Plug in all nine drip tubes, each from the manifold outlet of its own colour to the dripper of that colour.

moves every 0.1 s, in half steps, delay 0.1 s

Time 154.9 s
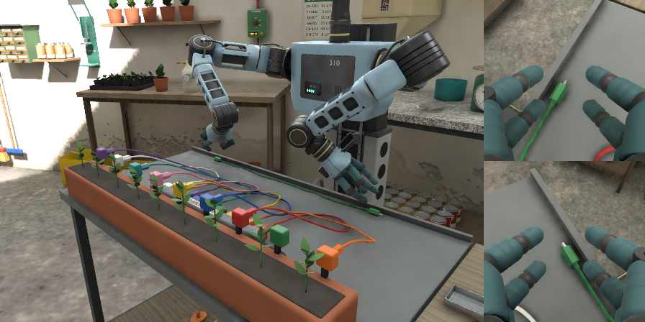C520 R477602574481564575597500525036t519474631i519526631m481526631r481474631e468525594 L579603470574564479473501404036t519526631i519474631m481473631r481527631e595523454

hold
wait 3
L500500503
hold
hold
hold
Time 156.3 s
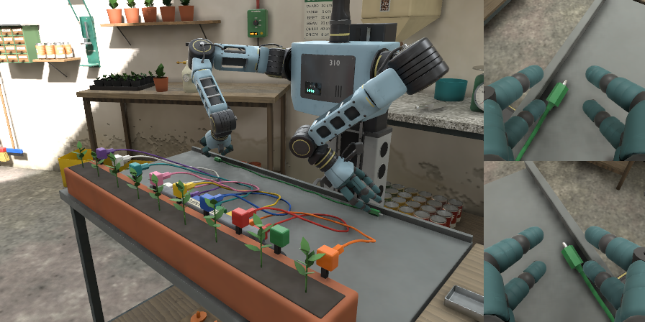C520 R476609577481564574597499525036t519474631i519526631m481526631r481474631e468529594 L582610469574564479474500404036t519526631i519474631m481473631r481527631e595527454

R490520490e501506484 L494520491
R481510482e503500482 L484510484
R476504476 L477504477
R472500473 L474500474
R476490476499498502500m500497500 L479488478499502502500m500503500
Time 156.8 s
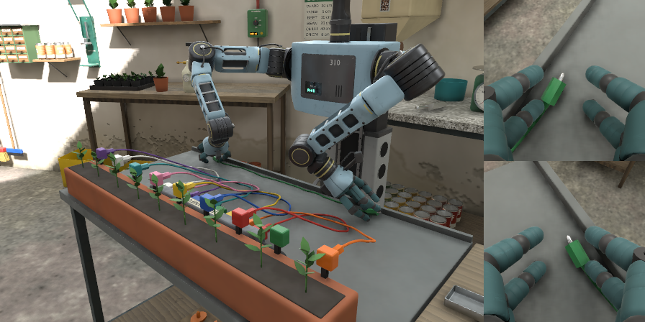C520 R473614574482564574597499525036t519474631i519526631m481529631r481474631e468531591 L580614466574564480474500404036t519526631i519474631m481471631r481527631e592529454

R484478481499494502500 L483478486499506502500
R501470488499482502500m500496500 L491468499499518502500m500504500
R516466494499470502500 L495466514500530500500m500502500
R526468498500460500500m500499500 L498468523500540500500m500500499
R527472499500454500500m500501500 L498472528500546500500m500499500
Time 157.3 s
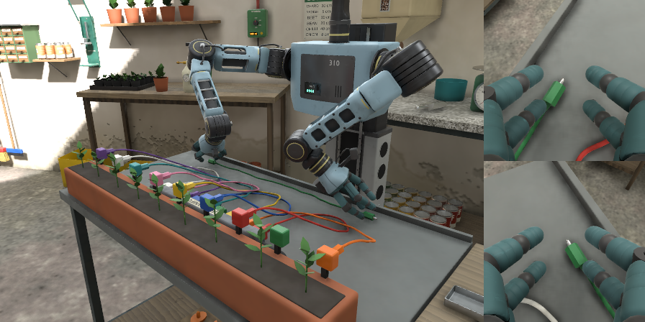C520 R471609571473565571594500535036t519474631i519526631m481525631r481474631e469527590 L577610464571565472463500407036t519526631i519474631m481475631r481527631e592525455

R527476499500452500500 L498474528498548499500e477472516
R527478499500452500500 L497476525498548499500
R527480499500456500500 L498478523500542500500
R524482500500462500500 L500482522500536500500
R517488500500476500500 L500488514500524500500
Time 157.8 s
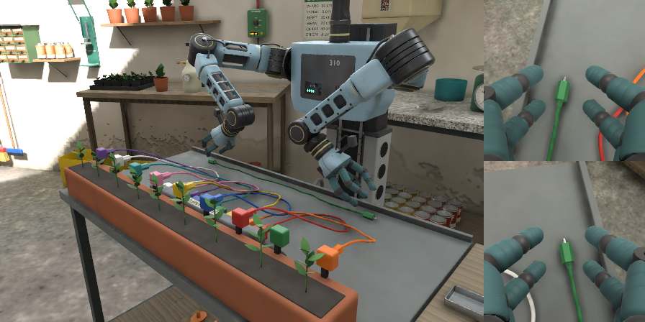C520 R476604570451565558576500564036t519474631i519526631m481526631r481474631e470523589 L576604469558564450435499424036t519526631i519474631m481474631r481527631e588520458

hold
hold
hold
hold
R502500501500500500500
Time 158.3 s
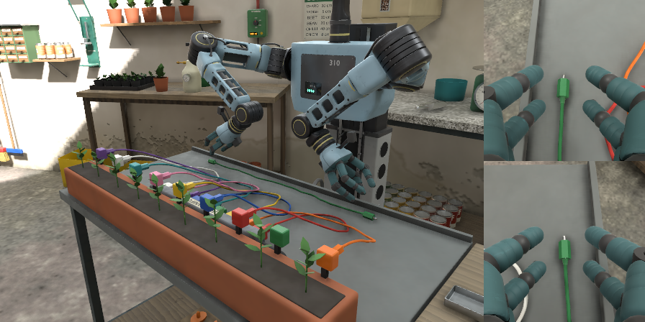C520 R478603570447565554571500570036t519474631i519526631m481526631r481474631e470522589 L575603470553564445429499430036t519526631i519474631m481474631r481527631e587520459

R499506504t500505500i500495500m500495500r500505500 L506506499500502500500t500495500i500505500m500505500r500494500
R494520508500498500500 L511520495
R491532513500496500500t500506500i500495500m500495500r500505500 L513532492501504498500t500495500i500505500m500505500r500494500
R489542512500494500500t500506500i500495500m500495500r500505500 L514542490501506498500t500495500i500505500m500505500r500494500
R491544513t500506500i500495500m500495500r500505500 L514544490t500495500i500505500m500505500r500494500
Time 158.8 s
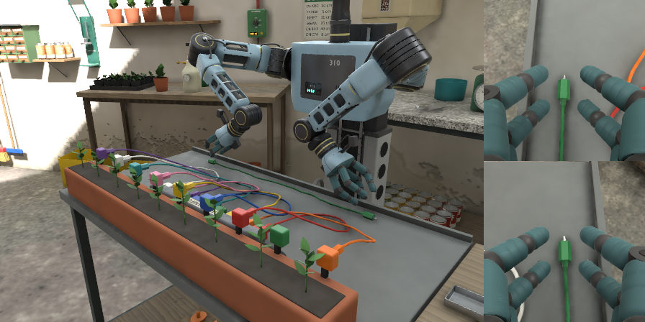C520 R476607571446565554570500571025t519480631i519521631m481521631r481479631e470524589 L576607469553564444428500431026t519521631i519479631m481479631r481521631e587521458

R493540510t500506500i500495500m500495500r500505500 L512540494t500494500i500505500m500505500r500494500
R497532508500498500500t500506500i500495500m500495500r500505500 L508532496500502500500t500494500i500505500m500505500r500494500
R499522504t500506500i500495500m500495500r500504500e503506485 L504524498t500494500i500505500m500505500r500494500
R502514501t500506500i500495500m500495500r500504500e502506490 L503514500t500494500i500505500m500505500r500494500
Rt500506500i500495500m500495500r500504500e502502494 Lt500494500i500505500m500505500r500494500
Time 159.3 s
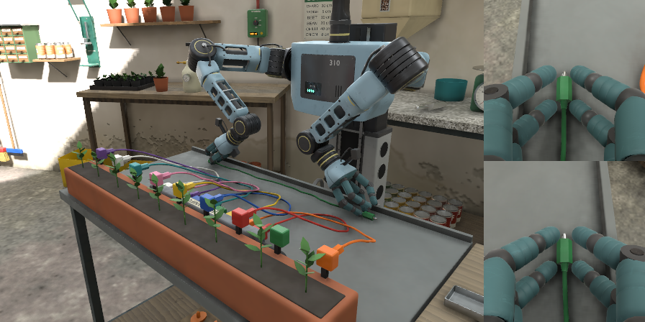C520 R475615573445564553569500572006t519490631i519513631m481513631r481486631e469528587 L578615468552564443426501432008t519511631i519487631m481487631r481511631e586526458

Rt500505500i500495500m500495500r500504500 L502502501t500494500i500505500m500505500r500494500
Ri500495500m500494500r500505500 Lt500495500i500505500m500505500r500494500
Ri500495500m500494500r500505500 Lt500495500i500505500m500501500r500498499
Ri500495500m500493499r500505500 Lt500494500i500505500
R499502502t500502500i500497500m500495499r500501500 Li500506499m500500499
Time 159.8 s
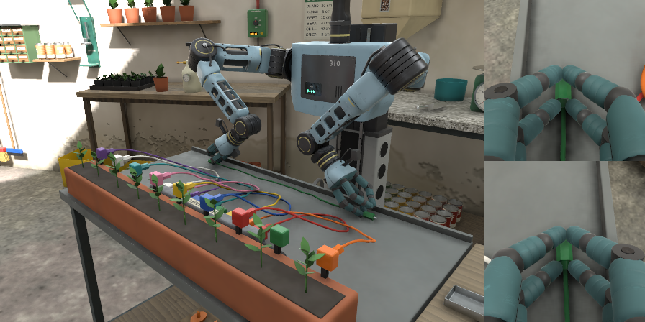C520 R475615573445564553569499572000t519494632i519508632m481511633r481491631e469528587 L578615468552564443426500433000t519504632i519491632m481489632r481509632e586526458

Rt500509496i500488495m500486494r500511495 Lt500496499i500507499
Rt500522487i500470480m500467479r500530481 Li500509498
Rt500532475i500456460m500454460r500543462 Lt500493496i500509495m500507497r500493497
Rt500535470i500453450m500451450r500546453 Lt500481489i500527484m500524488r500476487
Rt500534471 Lt500469477i500542465m500540470r500460469
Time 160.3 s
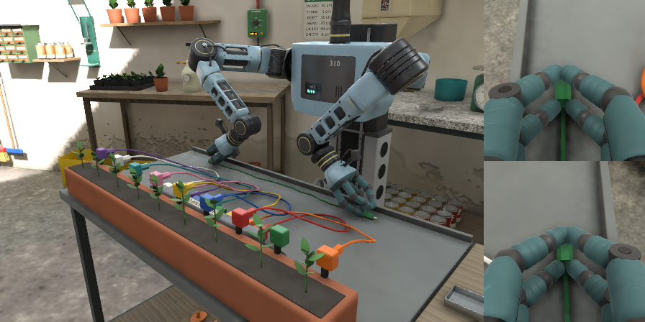C520 R475615573445564553569499572000t519498630i519506631m481509632r481493631e469528587 L578615467552564443426500433000t519503632i519492632m481490631r481508631e586526458

Rt500533472 Lt500463468i500549448m500547454r500453452
hold
hold
Lt500465470
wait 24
R503480502499498502500 L502478504500502500500
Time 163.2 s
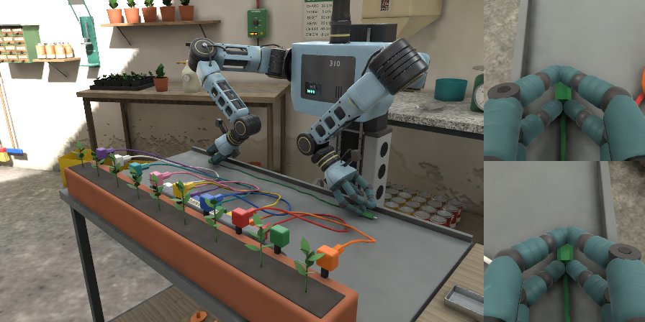C520 R475615573445565553569499572000t519498630i519506631m481509632r481493631e469528587 L578615468552564443426500433000t519501631i519492632m481491631r481507631e586526458

R506458502499496502500 L503456507500506500500
R509436501500494500500 L503434507500508500500
R509428497500490500500 L502428504500510500500
R503428478502484501500 L491428489500514500500
R494432452502478501500 L476432471500522500500e528444505
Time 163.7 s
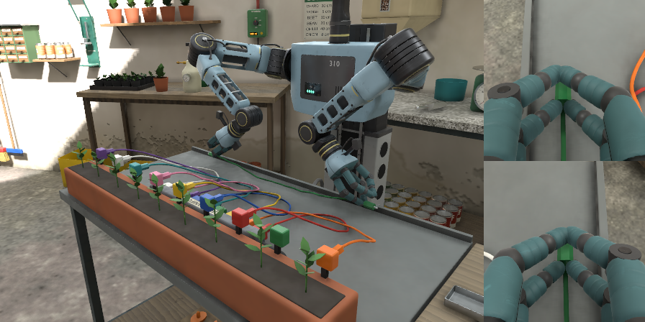C520 R476605572443565550566500575000t519498630i519506631m481509632r481493631e470521591 L578605468549564441423500436000t519501631i519492632m481491631r481507631e590518458

R485434424502470501500 L458436451500532500500
R480436403500462500500 L447438436500538500500
R479438393499458502500 L441440427500542500500
R482442390499456502500 L439442426500546500500
R491450394499456502500 L443450428499548502500
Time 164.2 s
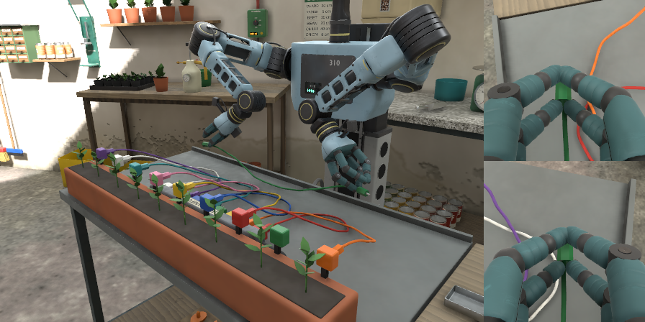C520 R472591555432565535546500589000t519498630i519506631m481509632r481493631e473512586 L568592457534565432410501456000t519501631i519492632m481491631r481507631e599508458

R504462396499456502500 L448458435499548502500e554482496
R526474396499456502500 L454468441499546502500e557502488
R543484393499454502500 L460476445500546500500e561518482
R558494392500450500500 L463484448500546500500e565528480
R568500392500448500500 L465486449499548502500e571536479
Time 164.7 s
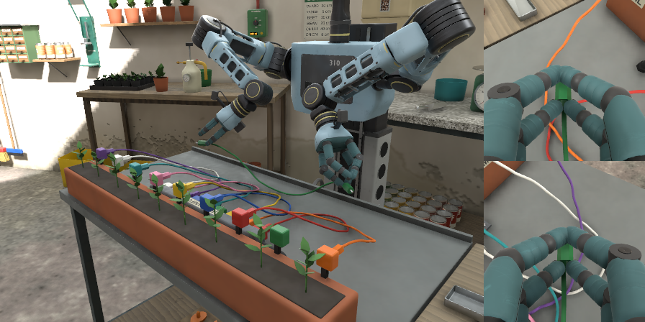C520 R475585532424564513516500599000t519498630i519506631m481509632r481493631e479509576 L557584443510566425401501488000t519501631i519492632m481491631r481507631e611508456

R573502392498448499500 L464490450499548502500e576546478
R575504392498450499500 L464490450499550502500e579554482
R573504392498450499500 L465492449499550502500e581560486
R573506392498448499500 L465492449499550502500e579560492
R573504392498448499500 L466494447500550503500e573558497
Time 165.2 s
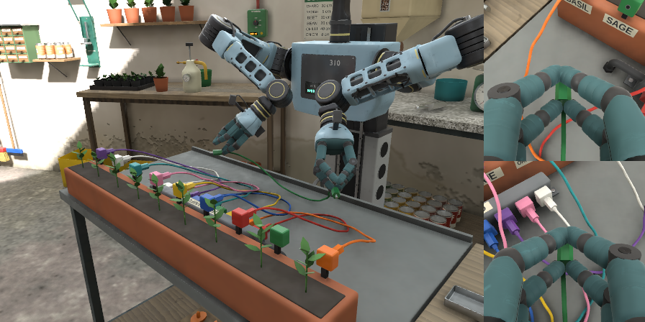C520 R489585508425564486481499598000t519498630i519506631m481509632r481493631e487510562 L548582433484566426403501522000t519501631i519492632m481491631r481507631e626518452

R573506392498448499500 L467494450502548501500e560554501
R568510392498448499500 L465496452499546502500e549542503
R560520396498450499500 L465498452499544502500e534530504
R541536407498454499500 L459504450499544502500
R519556420498462499500 L456512447500542503500
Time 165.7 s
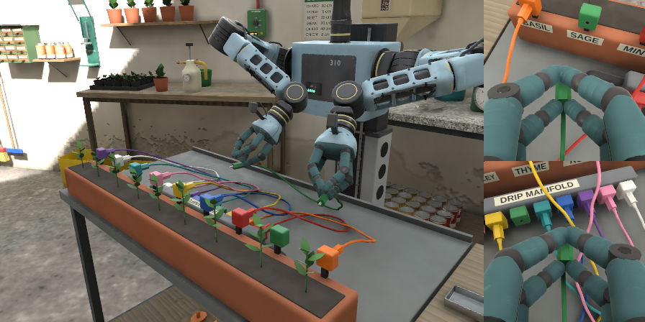C520 R503587484434564460448499585000t519498630i519506631m481509632r481493631e494514553 L540581422461566436415500553000t519501631i519492632m481491631r481507631e636526453

R495576438498468499500 L455520449500536503500e492522494
R479586454498476499500 L459526457500528503500
R472582466498480499500 L465526466500520500500
R474570477498486499500 L473522476500514500500
R484546489 L484514489
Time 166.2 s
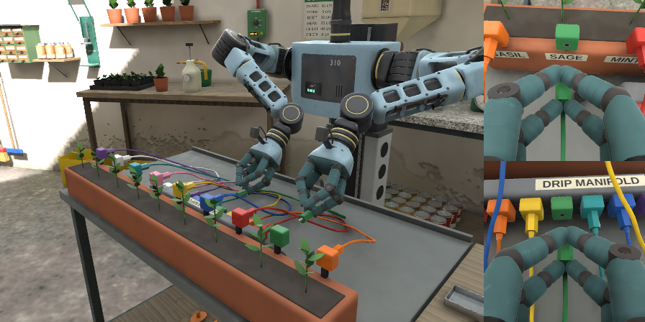C520 R502601472443564449433499574000t519498630i519506631m481509632r481493631e494522550 L532585413448566446428500569000t519501631i519492632m481491631r481507631e634528452

hold
hold
hold
hold
hold
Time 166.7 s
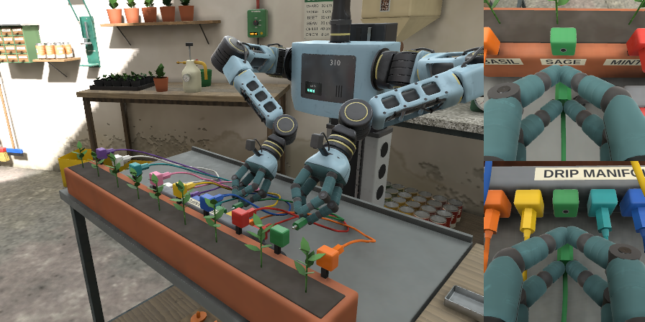C520 R500607470445564447430500572000t519498630i519506631m481509632r481493631e494525549 L530587411446566448430500571000t519501631i519492632m481491631r481507631e632529451

hold
R499498502
R498498503 L499498504
hold
hold
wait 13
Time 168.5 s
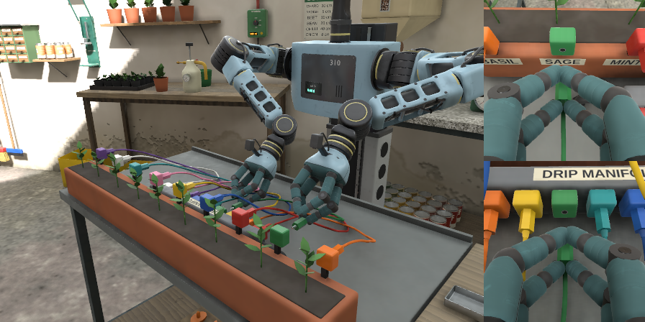C520 R499607471445564447430500572000t519498630i519506631m481509632r481493631e494525550 L530587411446566448430500571000t519501631i519492632m481491631r481507631e632529451

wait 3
R493498495e504498498 L492498494
R486496488500498500500e503496500 L485496487
R480496483 L479496481
R478496482 L479498481
R480498483 L480498483
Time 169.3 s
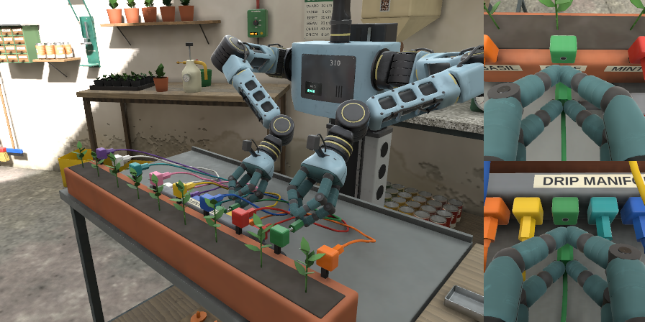C520 R497606468445564446430500571000t519498630i519506631m481509632r481493631e494525549 L527587408446566448430500571000t519501631i519492632m481491631r481507631e629528451

R481500485 L481498485499500502500
R481502485 L481498485
R483502483 L481500485
R478502482 L480502483
R476504478 L476506478
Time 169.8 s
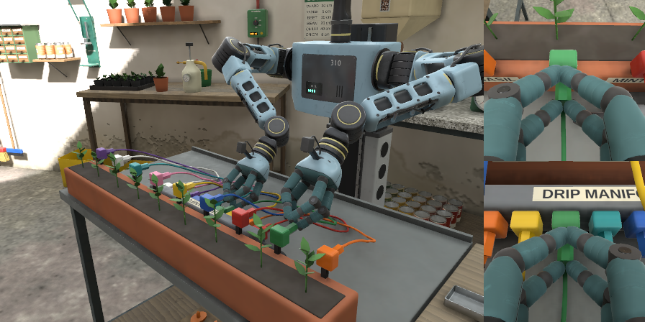C520 R494606465445564446430499571000t519498630i519506631m481509632r481493631e494526549 L524587406446566448430500571000t519501631i519492632m481491630r481507631e625528450

R473506476 L474508477
R473508476 L474508474
R476508478 L474508474r500454453
R478508482497500500500 L479508481
R485504487 L485504490
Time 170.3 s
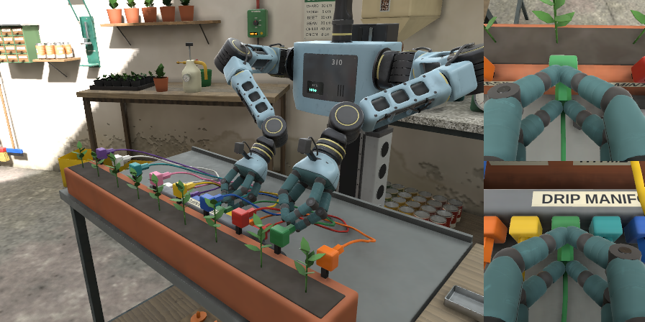C520 R493606464446565447430499571000t519498630i519506631m481509631r481493631e494528549 L523587405447566448430500571000t519501631i519492632m481491630r481507631e621528450

R492502494 L492502497
R499500502 L499500504
R504500508 L506498509e522492503
R506498509 Le513494502
hold
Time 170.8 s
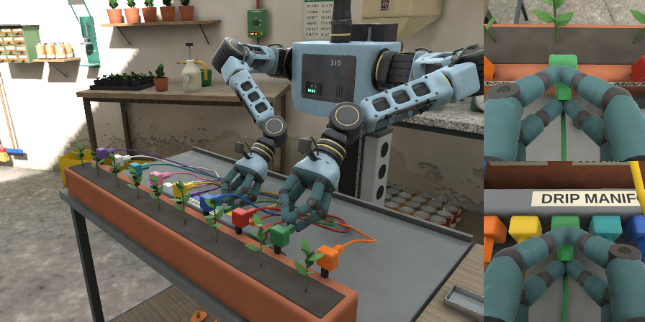C520 R493606464446565446430500571000t519498630i519506631m481509632r481493631e494526549 L523587405446566448430500571000t519501631i519492632m481491630r481507631e624528450

R503498507 L501496508
hold
hold
hold
hold
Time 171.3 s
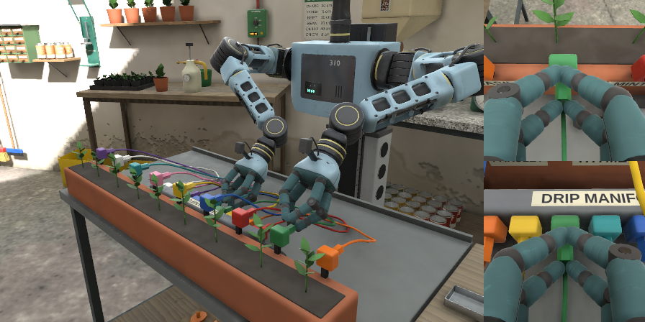C520 R493606464445564446430500571000t519498630i519506631m481509632r481493631e494526549 L523587405446566447430500571000t519501631i519492632m481491630r481507631e625528450

hold
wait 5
R502498504t500531474i500455454m500454454r500544456 L501496506t500468473i500547452m500545458r500456457
Rt500515488i500470476m500468476r500529478 L499498504t500484487i500532475m500530479r500471478
Rt500490500i500501496m500499496r500499497 Lt500511499i500500495m500500497r500501497
R504496505t500477502i500519500m500517500r500482501 L503496507t500524501i500482499m500484501r500518501
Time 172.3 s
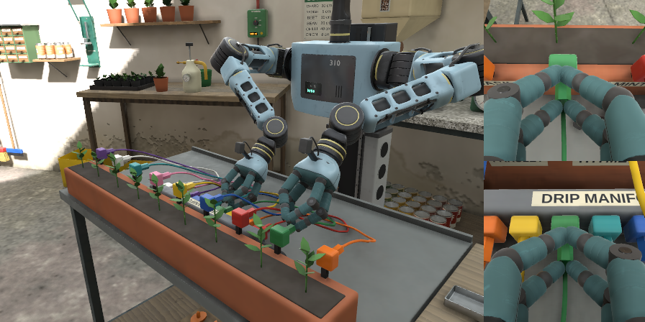C520 R493606464445564446430500571000t519496629i519506630m481509631r481492630e494526549 L523587405446565447430500571000t519503630i519493631m481491630r481507631e625528450

R515486518t500479502i500521501m500519500r500479501 L515484518i500480501m500481501r500521501
R525470530i500517502m500518501 L527470528t500515501m500483501
R533458537m500507500r500492500 L532462535m500493500r500508500
R534446538r500499500 L534464536501500498500t500502500r500502500
R534428538502500497500m500499500e498444520 L530468533502500497500m500501500
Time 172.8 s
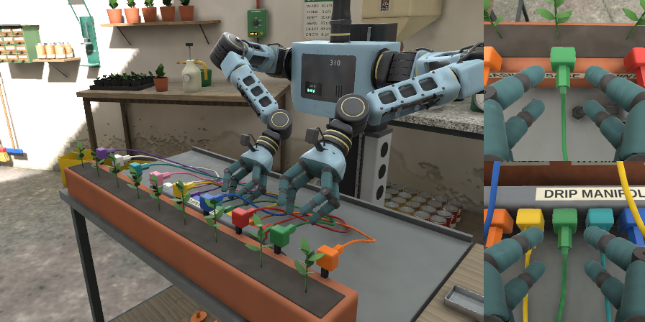C520 R498601469446564446430500571035t519474631i519525631m481527631r481473631e493521551 L528582410446565447430500571036t519526631i519474631m481473631r481527631e631527451

R529412542 L530472533503500495500r500499500
R508408559506502495500 L534474536505500493500
R482416575506500495500 L536476540507500493500
R451434588506500495500 L533480537507500493500
R429454595506500495500 L526484533506500495500
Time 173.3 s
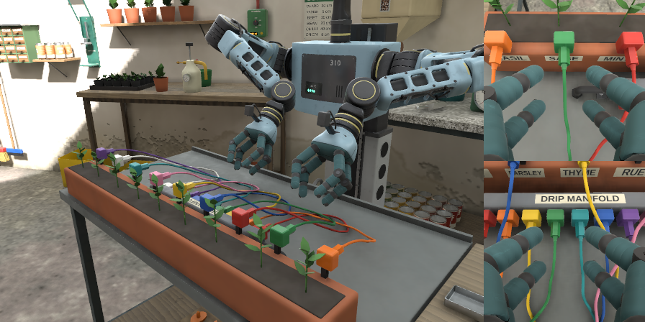C520 R499584482448567448429500571036t519474631i519526631m481527631r481474631e487508563 L535577416448569450430500571036t519527631i519474631m481473631r481526631e639527453

R416470595507502493500 L523488526505500496500
R412476595507502493500e451478619 L523488523503500495500
R411478596506502495500 L524486524503500495500
R411478596506500495500e458504634 L525486527505500493500
R411478596506500495500e457530643 L527486528506500495500
